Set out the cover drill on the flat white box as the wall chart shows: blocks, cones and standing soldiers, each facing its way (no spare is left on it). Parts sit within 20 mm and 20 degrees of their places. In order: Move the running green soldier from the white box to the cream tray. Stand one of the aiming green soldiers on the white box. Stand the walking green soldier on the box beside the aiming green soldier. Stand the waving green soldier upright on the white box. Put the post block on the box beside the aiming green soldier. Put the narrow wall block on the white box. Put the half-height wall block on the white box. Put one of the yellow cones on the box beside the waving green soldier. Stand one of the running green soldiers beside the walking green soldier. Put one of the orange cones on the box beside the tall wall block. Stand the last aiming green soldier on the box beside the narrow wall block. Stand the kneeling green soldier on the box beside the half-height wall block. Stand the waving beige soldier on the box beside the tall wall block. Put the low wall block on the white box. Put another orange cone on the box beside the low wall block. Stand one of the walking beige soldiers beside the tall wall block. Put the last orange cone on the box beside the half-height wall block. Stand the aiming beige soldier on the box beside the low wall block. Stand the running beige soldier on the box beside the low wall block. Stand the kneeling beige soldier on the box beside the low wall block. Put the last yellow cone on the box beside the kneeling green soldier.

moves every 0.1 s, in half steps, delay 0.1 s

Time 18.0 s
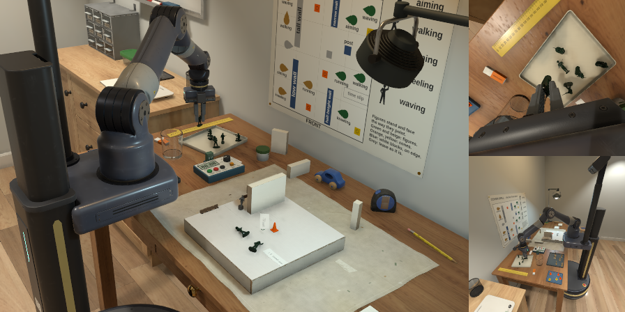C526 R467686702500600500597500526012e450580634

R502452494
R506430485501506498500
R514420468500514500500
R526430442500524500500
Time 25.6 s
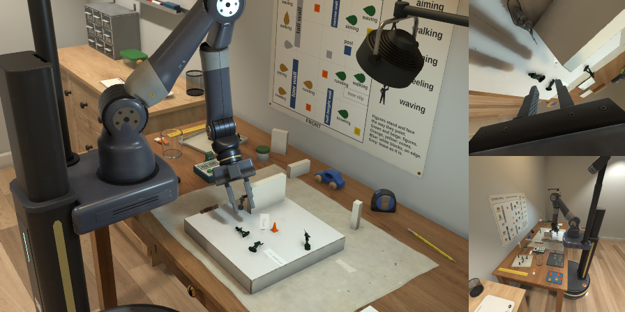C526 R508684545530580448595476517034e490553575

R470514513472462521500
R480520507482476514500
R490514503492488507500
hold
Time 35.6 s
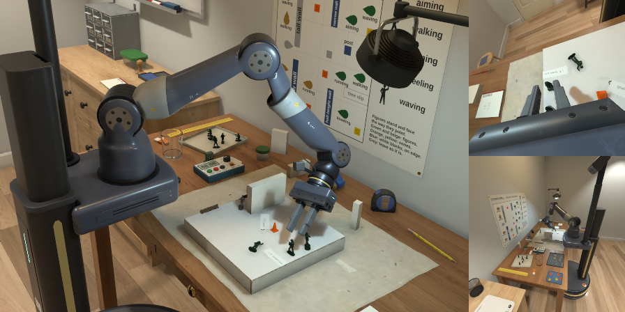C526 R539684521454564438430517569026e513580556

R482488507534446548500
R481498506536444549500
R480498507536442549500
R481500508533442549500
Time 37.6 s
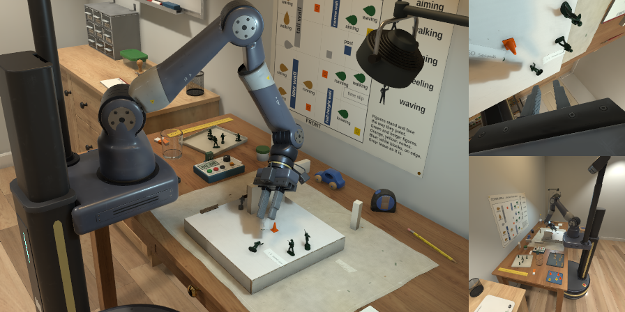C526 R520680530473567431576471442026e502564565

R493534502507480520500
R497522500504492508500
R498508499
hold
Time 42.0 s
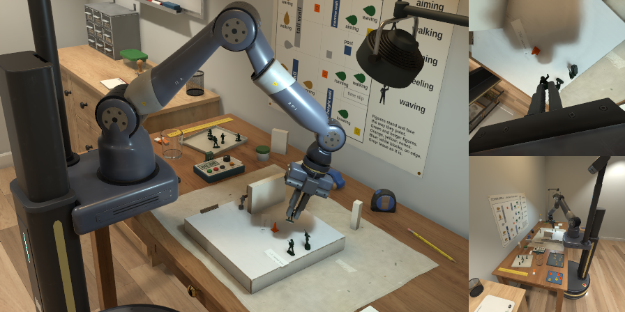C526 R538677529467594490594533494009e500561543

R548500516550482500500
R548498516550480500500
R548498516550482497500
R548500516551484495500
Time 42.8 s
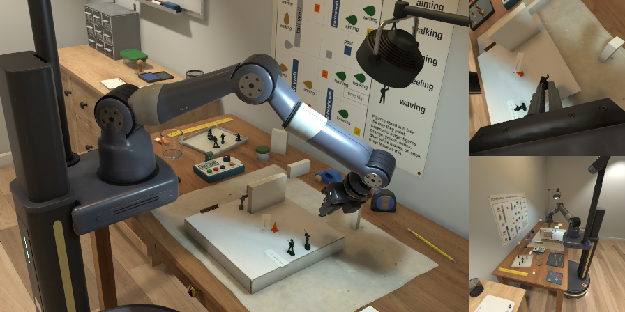C526 R561678536465578551589512543009e511586529

R534552511536492492500
R518554509522496494500
R505544504510498497500
R500524503
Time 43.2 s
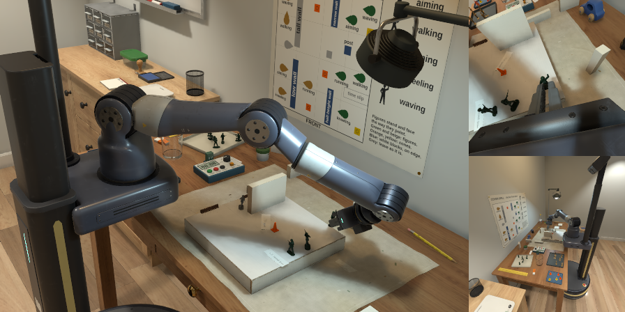C526 R568688538465567565587496550009e515611524

R499508502
hold
hold
R498508499497500498500
R498516499497498498500
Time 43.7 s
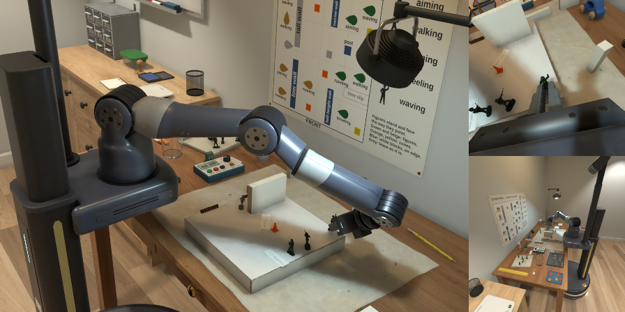C526 R568690538465567566587496550009e516616524

R497516500
R499514502500500497500
hold
R498500499500500500508
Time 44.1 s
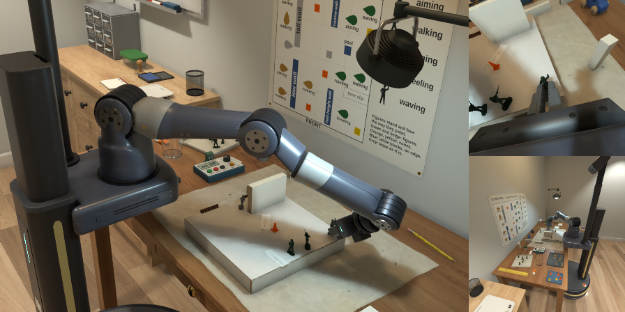C526 R568694538466568565586496551009e516617524

hold
hold
R499498502
hold
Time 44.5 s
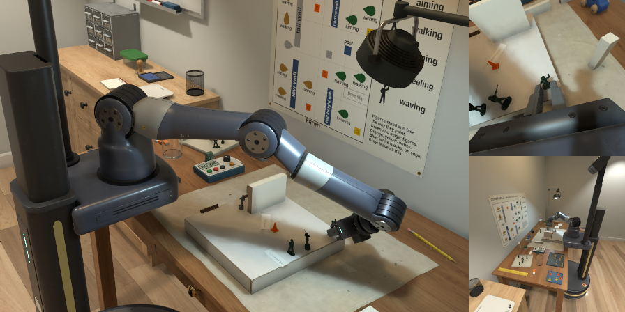C526 R568694538465568565586496551017e516618524

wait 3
R498496499
R504482488
R513466480498500499500
R516452495492498494500
R518444519485496486506
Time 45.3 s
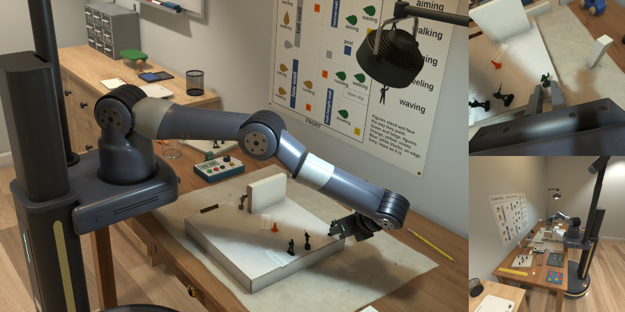C526 R569691536466569564586495551017e515619523

R523456539475492479500
R529474549469490475508
R532484554465488474500
R535486553463488473504
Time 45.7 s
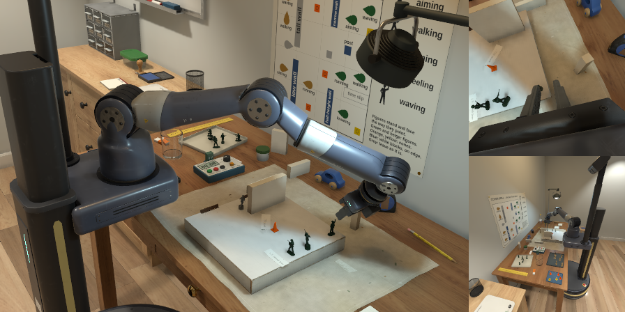C526 R575682543473582550583493556027e516599532

R535486553463486473500
R533484552463486475504
R535484553462488477500
R533484549465488479500
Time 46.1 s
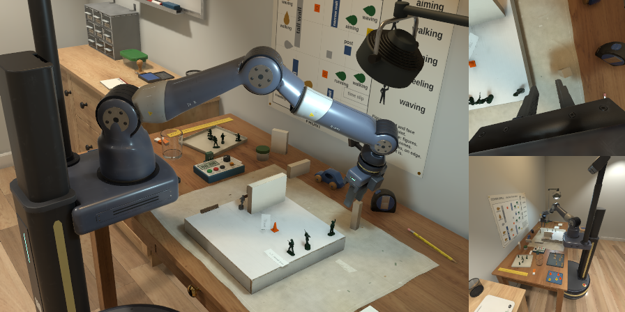C526 R582679554487596523575494566035e515585547

R525486541473490483500
R519490529480492487500
R509492514489496492500
hold
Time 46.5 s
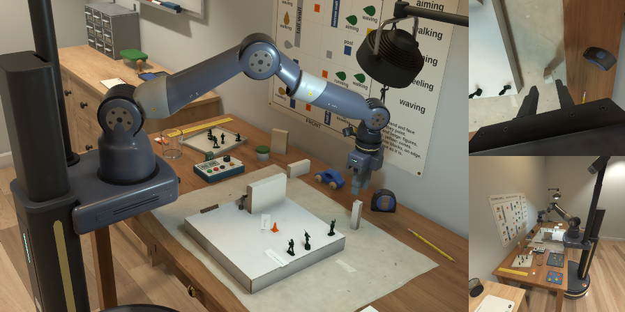C526 R588677563499600502570499572035e513582558

hold
hold
R496522499500496500496
R494546498500492500500
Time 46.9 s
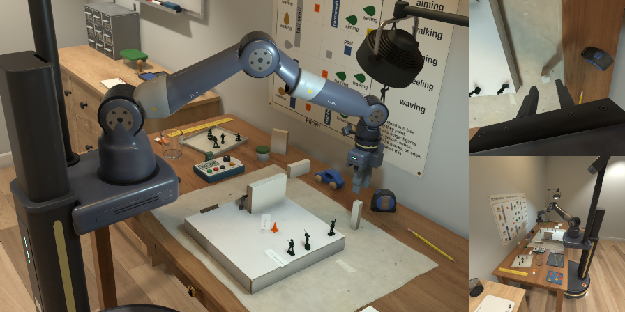C526 R589676564500600500569500572035e513581559

R494562501
R497562500500496500500
R497550500
R497530498
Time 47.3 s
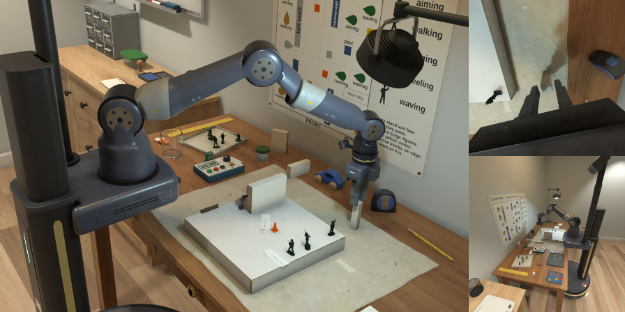C526 R588689564500600500566500575031e515588559

R498512499
R498502499
hold
R497498500500500500496
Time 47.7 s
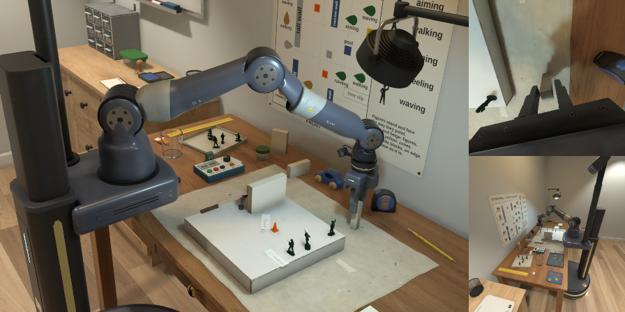C526 R588693564500600500566500575031e516591559

hold
hold
R498498499500500500496
hold
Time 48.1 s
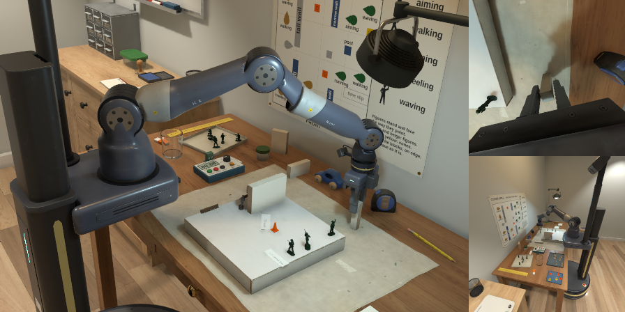C526 R588693564500600500566500575024e516591559

R498498499500500500496
hold
R498498499500500500496
hold
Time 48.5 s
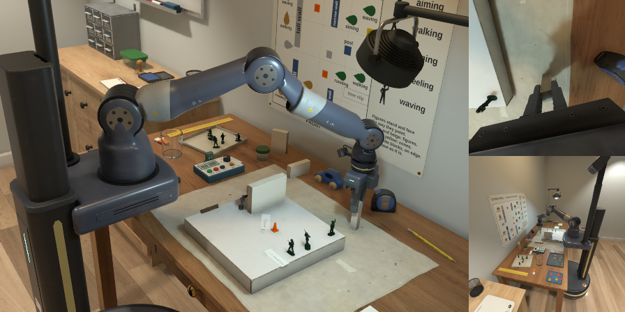C526 R588693564500600500566500575019e516591559

hold
R497496500
R499486502
R500472500
R498454499
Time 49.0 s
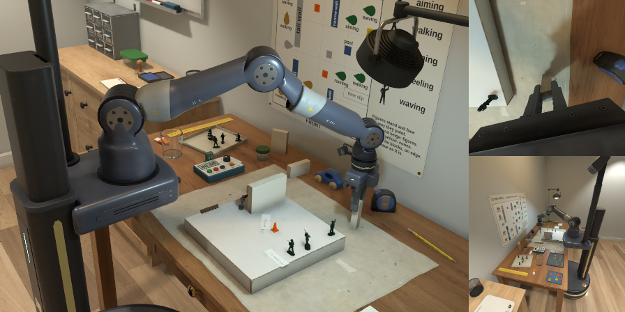C526 R588692564500600500566500575019e516590559

R497444498
R497440500
R497442500
R498454499
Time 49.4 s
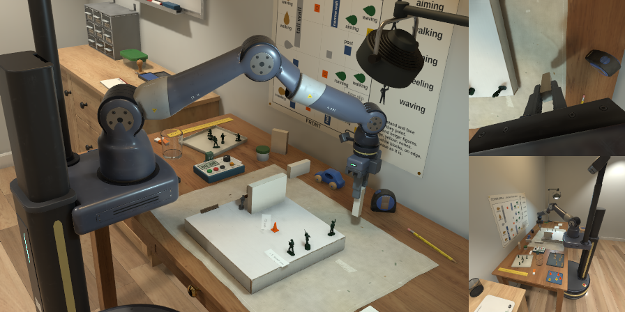C526 R588680564500600500566500575019e514583559

R498470499
hold
hold
R497498500
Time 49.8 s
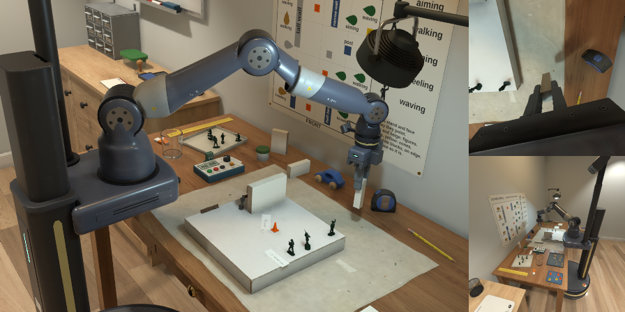C526 R588675564500600500566500575019e512580559

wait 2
R498498499
R495490496
R486474492500502500500
R464468478501506498500
R433478460500510500500
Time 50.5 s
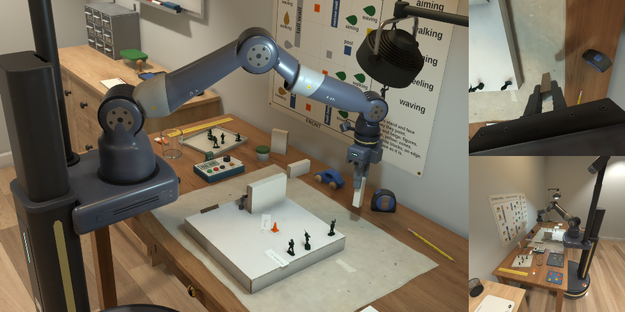C526 R587672563500600500566500575019e511577559

R408488446500512500500
R394494439500514500500
R388496437500516500500
R388498437499518502500
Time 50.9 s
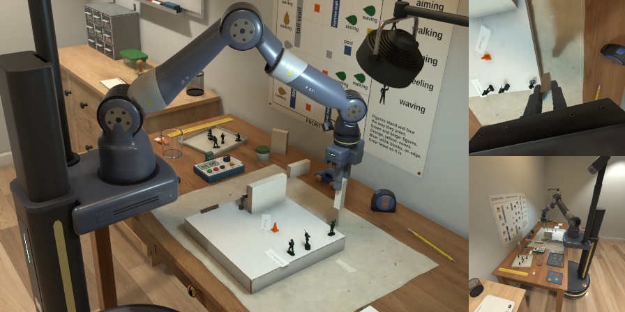C526 R572669554501600500572499570019e501561553

R392506437500516503500
R405520444500514503500
R425534457499510502500
R453544475500506500500
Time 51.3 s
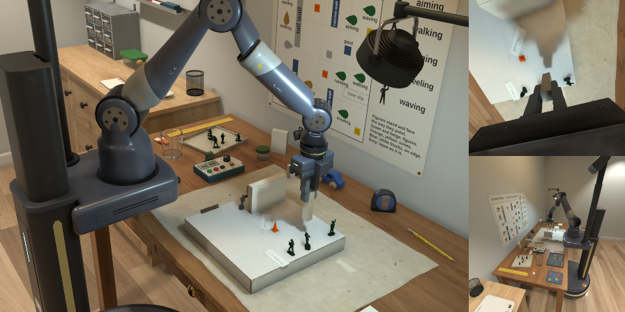C526 R549671541500600501580500560019e491550546

R478542489
R492528497
R497514500
hold
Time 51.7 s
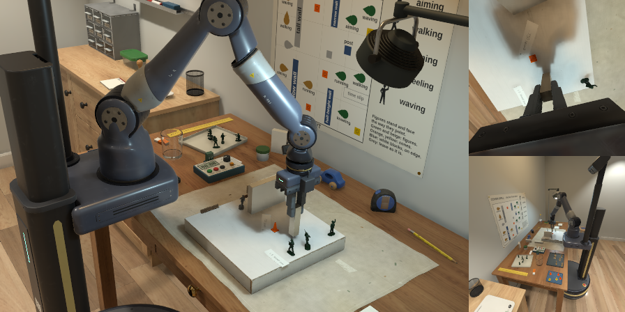C526 R541680535500600501582500557019e493553543

R500500500498500499510
R500500500500502500509
hold
R498498499500500500500
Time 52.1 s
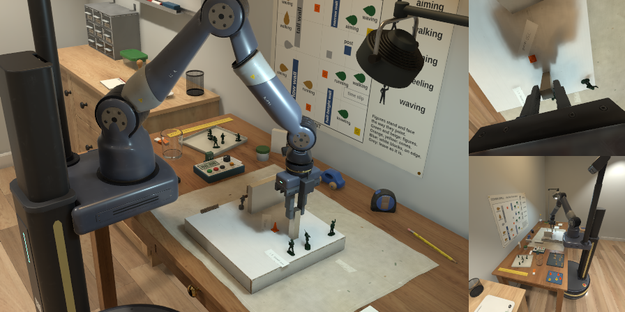C526 R541681536500600500582500557028e493553543

hold
hold
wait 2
R500496500
R500476500
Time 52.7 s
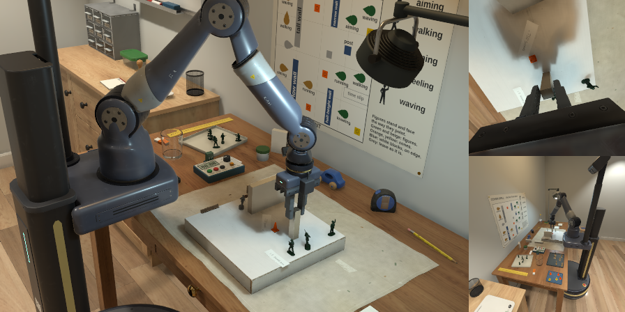C526 R541681535500600500583500557028e493553543

R499454504
R498436523498498499500
R497430550498496499500
R500452584500492497500
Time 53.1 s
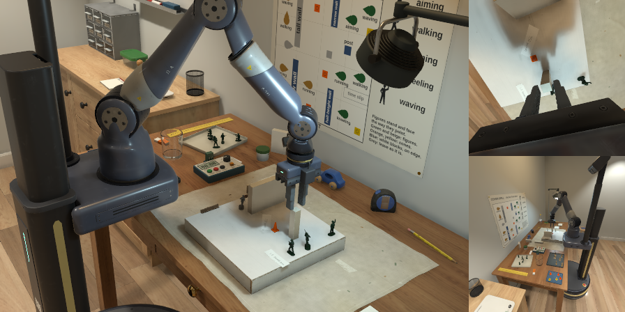C526 R541672538500600500582500557028e488548545

R499480612498488496500
R500496624498488496500
R499498626498488496503
R499498626498490496500
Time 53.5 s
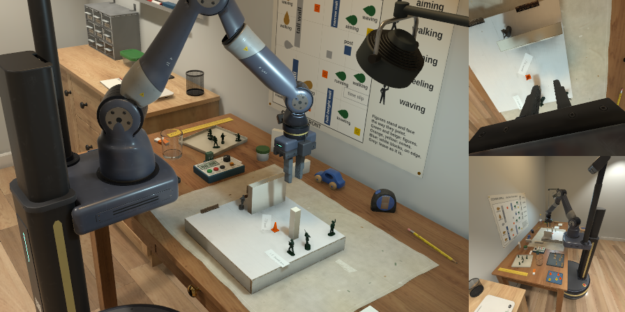C526 R540666560503600498578499563028e483544557

R499500626498488496500
R500500624498488496500
R500498624498488496500
R499498626498488496500
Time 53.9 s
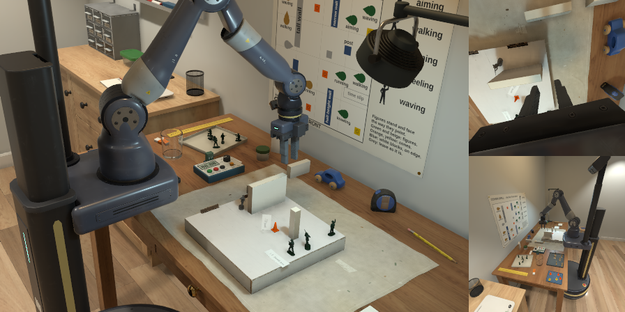C526 R540665584506600496573498569031e483545571

R499500626498490496503
R498500623498490496500
R499498626498488496500
R499498626498488496500
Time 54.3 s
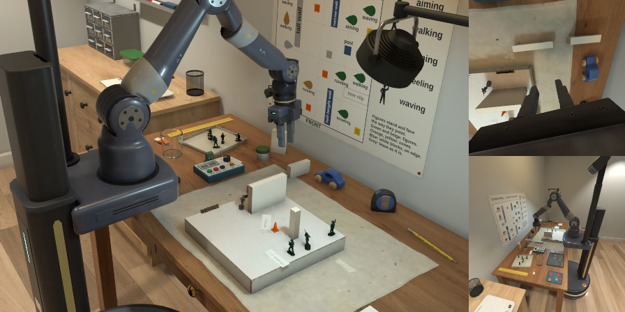C526 R540665615509599494566498575034e482550586

R500500624498488496500
R499500622498488496500
R498498623498488496500
R498498623496490495500
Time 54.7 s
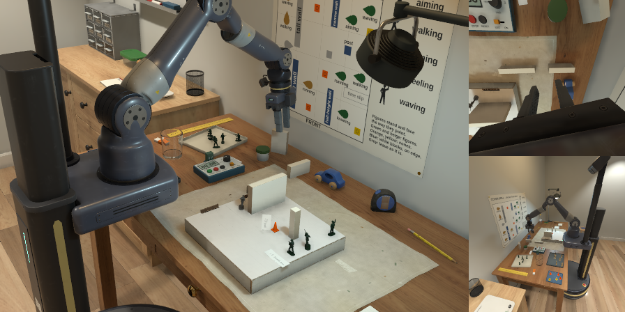C526 R540665643512599493559499581034e481559601

R500498624496490495503
R499502619498488496500
R498508613498488496500
R499524599498492496500
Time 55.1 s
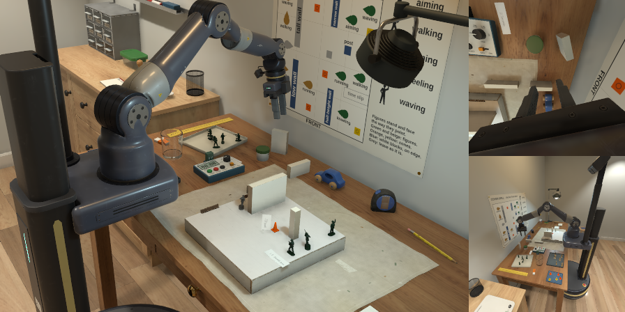C526 R539665670516598491552500586037e481574616

R500540577500494497500
R501546546
R501540518501498498500
R502522504
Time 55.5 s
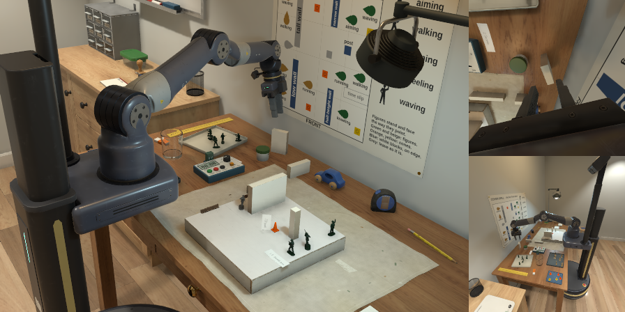C526 R539672687518598490547501588037e481596626

R500506500
hold
hold
hold
hold
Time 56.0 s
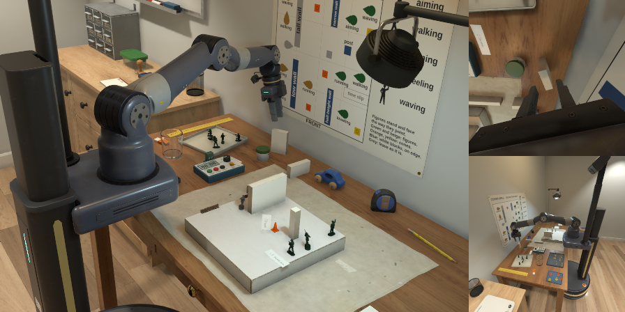C526 R539676688519598490547500588037e481599627

R501498496
R502498494
hold
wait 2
R502520494500498500496
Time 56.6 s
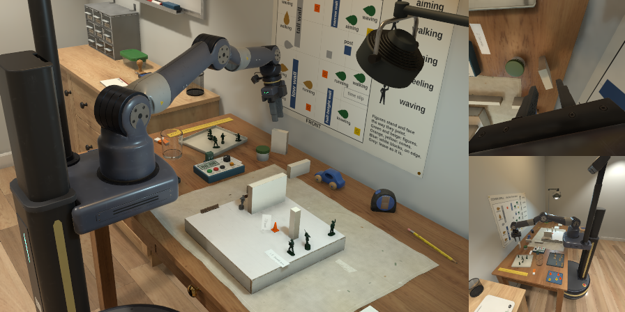C526 R540676688519598490547500588037e481599627

R506544489
R508560486500498500497
R508560489
R509550492
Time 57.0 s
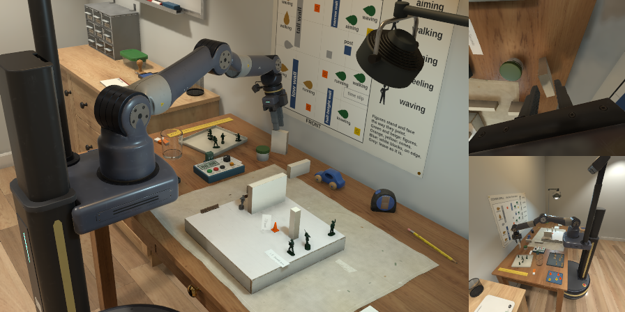C526 R541684687519598490546500589031e482603627

R506532495
R502514497
hold
hold
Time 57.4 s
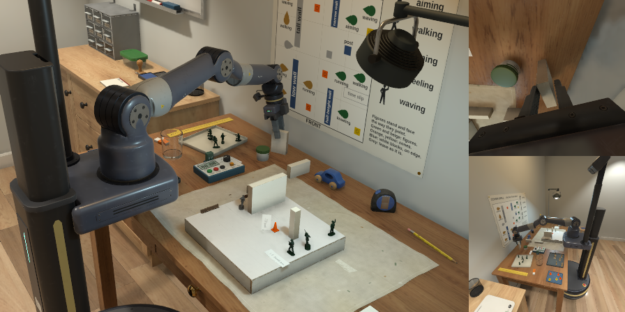C526 R542693686519598490546500589031e484609627

R500498497500500500496
hold
hold
R498498499500500500496
hold
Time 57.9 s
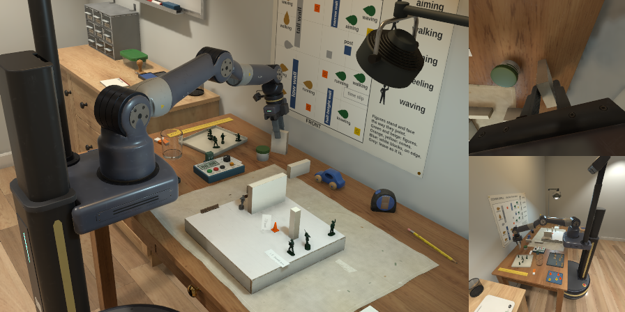C526 R542693686519598490546500589027e484609627

R500498497500500500496
R500496497
R500496497502500501496
hold
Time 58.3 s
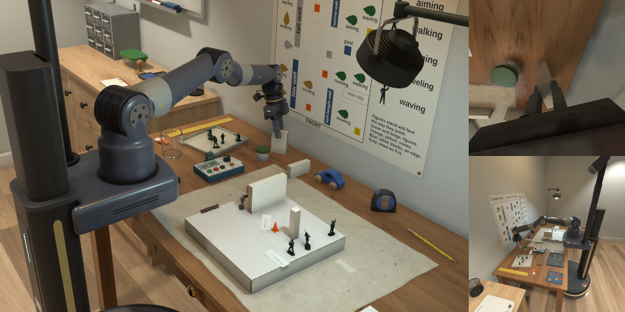C526 R542693686519598490546500589020e483609627

hold
R500496497
R500486497
R500472497
